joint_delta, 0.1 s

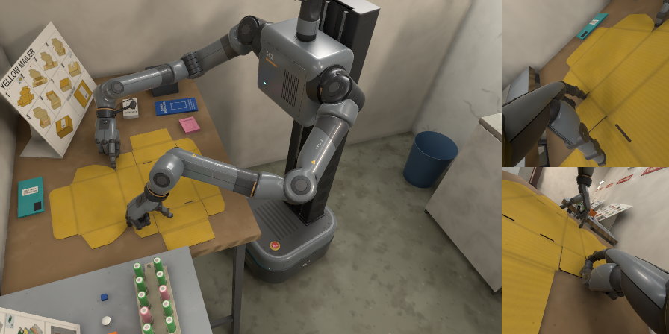R joints 30 42 -16 80 86 -65 -51, 651 -240 793, 12 22 -97, 49 84 25, 0, tips 35 77 94, 29 109 120, 6 40 64, -13 38 59. L joints 48 32 -43 85 43 -75 29, 666 101 822, -16 5 -99, -93 32 17, 71, tips 17 13 122, 29 -106 123, 6 -44 75, -13 -40 66. Torso joints 577. Base. Camera 825 778 1743, -42 -55 -72, -82 57 5

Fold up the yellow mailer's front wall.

R524493496461502494484500t500499500i500497501m500500501r500500500 L482509501538493485515496t500500500i499508502m500500500r500500501 B500500500
